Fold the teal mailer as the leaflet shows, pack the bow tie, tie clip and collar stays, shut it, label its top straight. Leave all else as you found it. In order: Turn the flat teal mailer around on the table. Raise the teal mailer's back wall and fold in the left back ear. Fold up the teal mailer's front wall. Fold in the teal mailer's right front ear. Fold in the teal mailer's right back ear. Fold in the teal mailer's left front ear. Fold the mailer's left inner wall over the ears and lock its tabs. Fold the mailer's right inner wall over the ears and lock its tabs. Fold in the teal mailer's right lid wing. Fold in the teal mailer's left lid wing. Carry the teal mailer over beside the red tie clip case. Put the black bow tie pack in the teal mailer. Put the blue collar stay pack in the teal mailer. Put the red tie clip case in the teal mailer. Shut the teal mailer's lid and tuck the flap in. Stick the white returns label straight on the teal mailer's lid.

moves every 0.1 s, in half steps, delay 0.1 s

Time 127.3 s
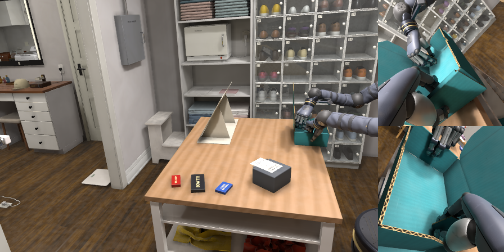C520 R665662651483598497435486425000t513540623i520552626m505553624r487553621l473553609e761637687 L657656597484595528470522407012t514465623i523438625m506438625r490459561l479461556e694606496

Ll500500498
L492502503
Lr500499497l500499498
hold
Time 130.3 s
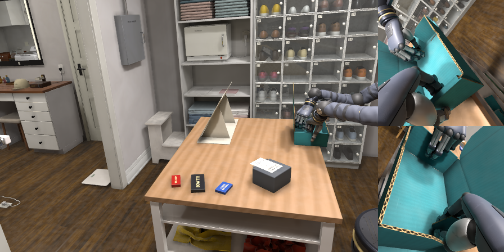C520 R665662651483598497435486425000t513540623i520552626m505553624r487553621l473553609e761637687 L657656598476597503469495405014t515467623i523437624m506439624r490459559l479461554e689597504

L492504497529500490500i499508498l500499498
L492504497531500488500i499509498m499511496
L490502499529500490500t502482494i499510497m500513494r499499498l500499498
L490504499523500492500t503479492i499511496m500514493
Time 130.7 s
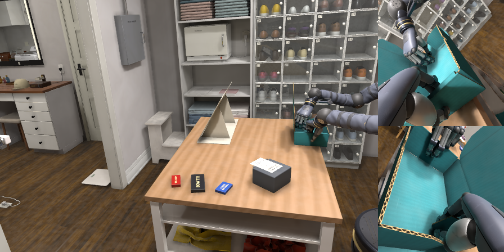C520 R665662651483598497435486425000t513540623i520552626m505553624r487553621l473553609e761637687 L657656598483595524470518406013t515466623i523438625m506439626r490458557l478460552e693603498

L492504499514500495500t503477491i498512495m499515492l500499499e511512487
L492504501
Lr500500499
L492504503502498498500t504478491
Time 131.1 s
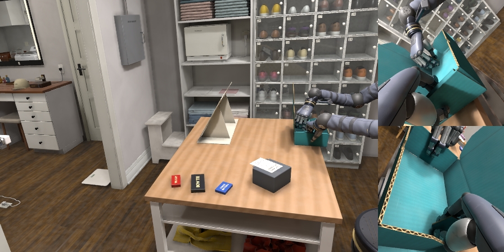C520 R665662651483598497435486425000t513540623i520552626m505553624r487553621l473553609e761637687 L657656597485594532470526408011t515465622i523439625m506439626r489457556l478458551e695607496

hold
hold
hold
L494504506494500500500t503483494i499508497m499512494
L493504508486500501500t501494498i500503499m500504498r500500499
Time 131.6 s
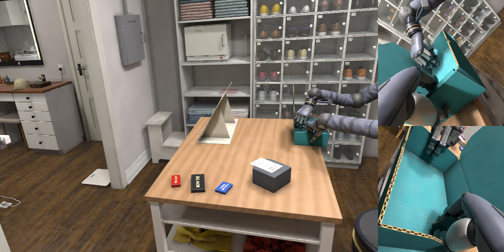C520 R665662651482598497435486425000t513540623i520552626m505553624r487553621l473553609e761637687 L657656597484593532470527408011t515465622i523439625m506439626r490457556l478458551e695607495

L495504510478500504500t500501500i500499500m500499500r500500501
L495506510473500508500t500502500i500498500m500498500r500500501
L497506510469500508500t500502500m500498500
L495508510469500508500i500499500
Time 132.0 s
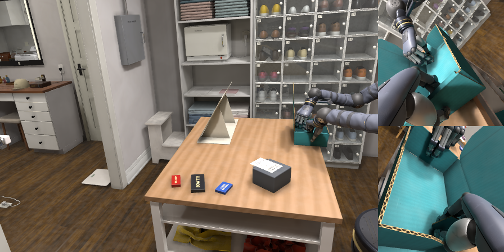C520 R665662651483598497435486425000t513540623i520552626m505553624r487553621l473553609e761637687 L657656598480596518469511406015t515467623i524437625m506437626r490457557l478458551e692601499

L495508510473500506500
L495508508480500504500e486474527
L494506506490500503500
hold
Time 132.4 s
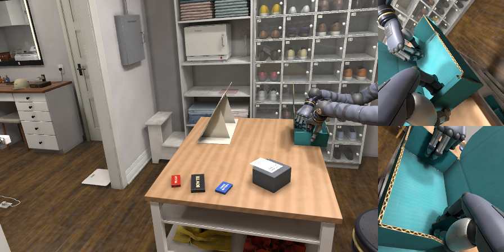C520 R665662651483598497435486425000t513540623i520552626m505553624r487553621l473553609e761637687 L657656598475597499469491405017t515468623i524436625m506436626r490457557l478458551e688595505

hold
L494504502506500496500t500504501i500499500m500506499r500503510l501503509
L494504502515500493500m500507499
L492504499523500492500r500502508
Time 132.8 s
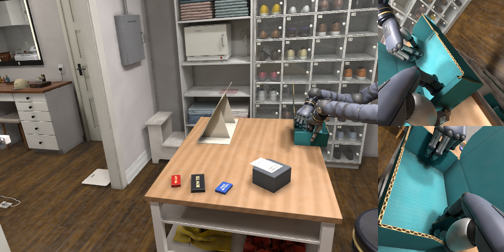C520 R665662651483598497435486425000t513540623i520552626m505553624r487553621l473553609e761637687 L657656598475597500469492405018t515469623i524436625m506437626r490458558l478459552e688595505

L490506495527500490500t500496500i500502500m500503498l500500502
L490508493529500488500t501484496i499507498m499507496r500499499l500499498
L490508493529500488500t503474491i498512496m499511493r500500497l501500497
L490508495527500490500t503475490i498511496m499513493r500500497l501499497
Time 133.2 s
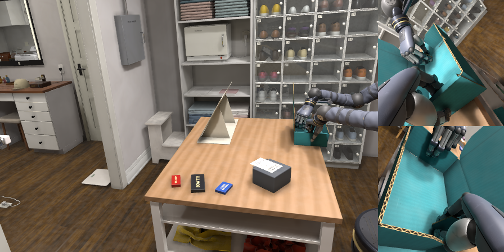C520 R665662651482598497435486425000t513540623i520552626m505553624r487553621l473553609e761637687 L657655598481596519469512406015t515468623i523438625m507440625r490459565l478461559e692601499

L490508499521498494500t503476490i499511496m499516492r500500497l501499497
L492506501510498497500t503478491r500500497
Ll500500498
L492506503500500498500r500499497l500500498
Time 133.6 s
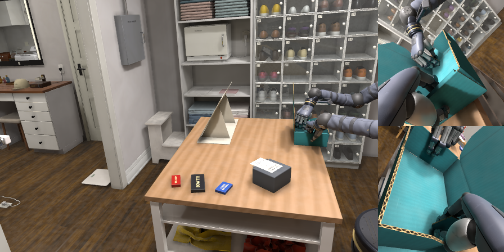C520 R665662651483598497435486425000t513540623i520552626m505553624r487553621l473553609e761637687 L657655597485593533470527408010t515465622i524440624m507439626r490459561l479460555e695607495

Lt502486496i498508498m499514494l500500498
Lm499514493r500499497l500499498
Lt503483494i498510497m499515492l500499498
Lt504478491i498512496m498517491r500499498
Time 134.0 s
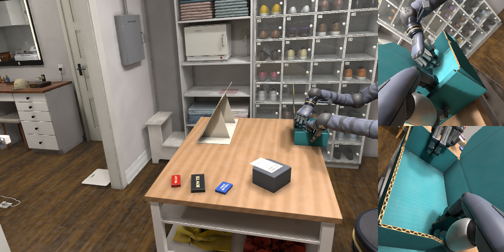C520 R665662651482598497435486425000t513540623i520552626m505553624r487553621l473553609e761637687 L657655597485593533470527408011t515465623i523440625m507440626r490458558l478460553e695607495

L494506506492500501500l500499499
L493506508484500503500r500499499l500499499
L493508510477500506500e483466517
L495508510473500508500e478460524
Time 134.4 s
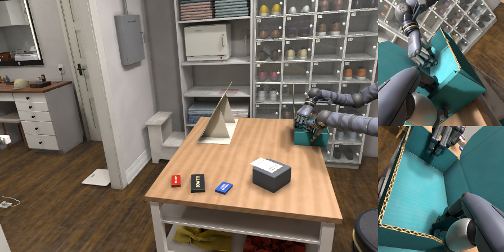C520 R665662651482598497435486425000t513540623i520552626m505553624r487553621l473553609e761637687 L657655598483595525470520407010t515465623i523440625m505440625r490457556l478458551e694605497

L495510510469500510500
L493512510469500508500
L493512508473500506500t503476490i499509496m500514493
L494512506479498506500
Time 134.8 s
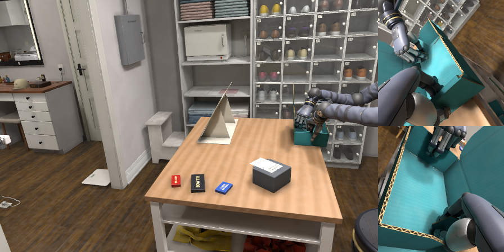C520 R665662651482598497435486425000t513540623i520552626m505553624r487553621l473553609e761637687 L657655598477597505469498405010t515467624i522442624m505443624r490457556l478458551e690597502

L492512501488498503500t502474489i499508497m500512494
L492512501494500500500
hold
hold
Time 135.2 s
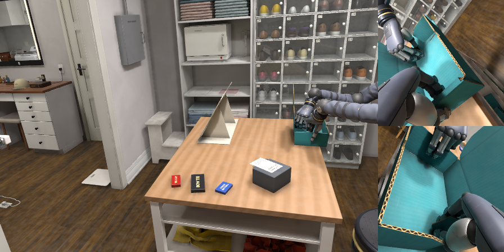C520 R665662651482598497435486425000t513540623i520552626m505553624r487553621l473553609e761637687 L657655599474597499469491405011t516468624i522442623m505443624r490457556l478458551e688594506

L492506503500500498500
hold
hold
Lm500511495
L494506504
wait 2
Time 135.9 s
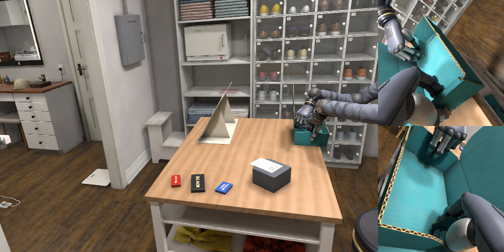C520 R665662651483598497435486425000t513540623i520552626m505553624r487553621l473553609e761637687 L657655598475597500469492405011t516468624i523442623m506442624r490457556l478458551e688595505

hold
Lt500481493i500505498m500508497
L492510501t500494498i500502499m500502499
L492512501496500500500t500501500i500499500m500499500
Lt500502500i500498500m500498500
Lt500503500i500497501m500497501
hold
Lm500498500
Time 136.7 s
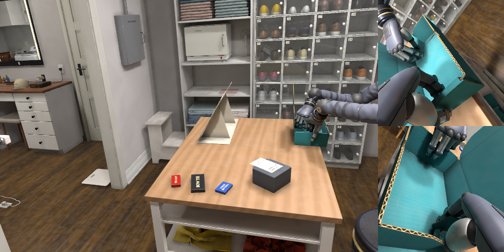C520 R665662651482598497435486425000t513540623i520552626m505553624r487553621l473553609e761637687 L657656598474597499469490405016t516471624i523440623m506441624r490457556l478458551e688594506

Li500499500
hold
Lm500499500
Li499500500
Lt499496501i501495502m500497502r500503510l501503509
L494506502506500496500
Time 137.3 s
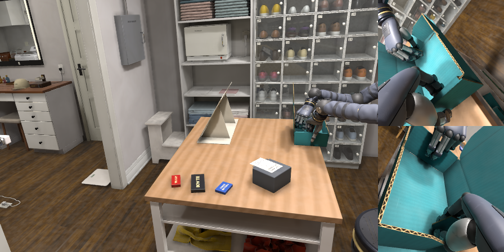C520 R665662651483598497435486425000t513540623i520552626m505553624r487553621l473553609e761637687 L657656598474597498469490405019t515472624i522438624m506438624r490457556l478458551e688595506

L492504499516500495500t500495500i501496501m500498501
L492506497523500492500t500494500
L490508495527500488500t500495498i500502499m500502499
L490508495531500488500t501486496i499507499m500507498r500500499l500500498
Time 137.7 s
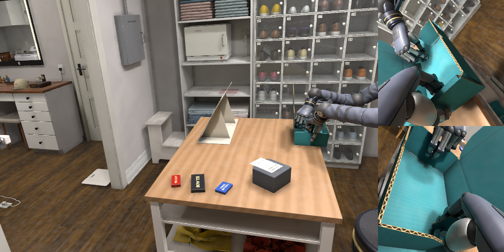C520 R665662651482598497435486425000t513540623i520552626m505553624r487553621l473553609e761637687 L657655598478597511469504405019t515469625i524433625m506436625r490460565l479461560e690597502

L490508495531498488500t503476491i499512497m499511496r500500497l501500497
L492508497525498490500t503471488i498513496m499512495
L492508501519500493500m499513494r500500497l501499497
L492506503510500495500i498511496m500514493r500500497
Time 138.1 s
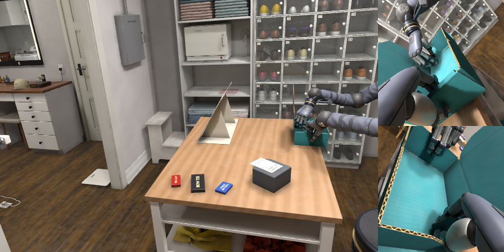C520 R665662651483598497435486425000t513540623i520552626m505553624r487553621l473553609e761637687 L657655597484594530471524408011t514464624i523439624m506438625r490460563l479461557e694605496

Li499511496l500500498
Lr500500497l500500498
Ll500500498
hold
Lt504475489r500499498l500499498
L496506506498500500500t503482493i499508498m499510496
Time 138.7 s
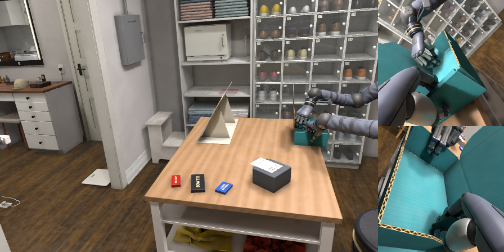C520 R665662651483598497435486425000t513540623i520552626m505553624r487553621l473553609e761637687 L656655597485593533471527408010t515463624i523439624m507438625r490460559l479460553e695607495

L495506508492500501500t501495498i500502499m500503499r499500500l501500500
L495506510486502505500t500501500i500499500m500499500r500501501l500501501e487474511
L497508510477502506500t500502500i500498500m500498500
L497508512471500508500t500502500i500497500m500497500
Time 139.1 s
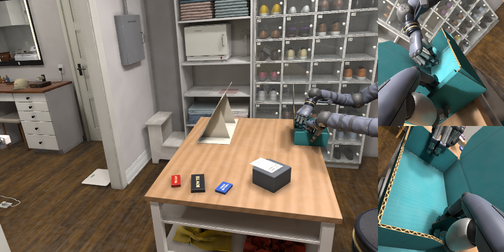C520 R665662651483598497435486425000t513540623i520552626m505553624r487553621l473553609e761637687 L656655597483595527470522407013t515466624i524438624m507438625r490460558l479460553e694604497

L497508512467500508500
L495508510469500508500i500499500m500499500
L493508510475500508500i500502500
L493506508482500505500
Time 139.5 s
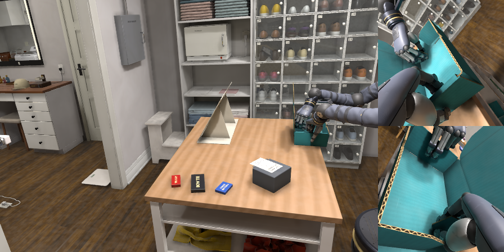C520 R665662651483598497435486425000t513540623i520552626m505553624r487553621l473553609e761637687 L657656598477597506469499405018t514468624i524435624m507435625r490460558l478461553e690597503

L494504506490500501500
L494506504t500498499
hold
Li500501500
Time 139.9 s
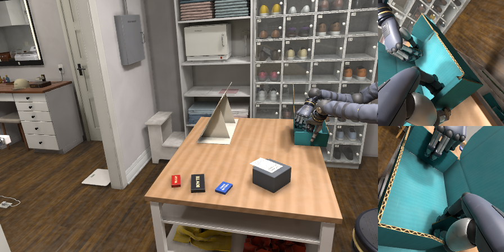C520 R665662651483598497435486425000t513540623i520552626m505553624r487553621l473553609e761637687 L657656598474597498469490405017t515468624i524437624m507435625r490460558l478461553e688594506

Lt500502501i500497501m499505501r500500508l501500506
L494504504506500496500t500503501
L492504501516500495500m499505500
L492506497523500492500m500506499l500500502
L490508495527500490500m500506499
